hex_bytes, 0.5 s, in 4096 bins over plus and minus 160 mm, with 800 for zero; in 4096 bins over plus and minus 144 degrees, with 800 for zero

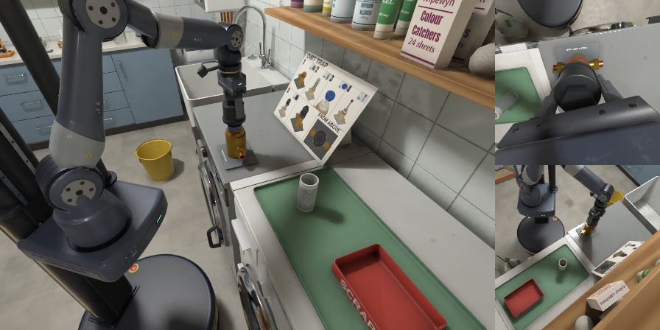R -61 406 779, 0 100 -1, -48 1 88, 71. Base. Camera 1448, -2 64 77, 100 4 0

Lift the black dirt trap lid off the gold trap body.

60769677680080191C703800800800
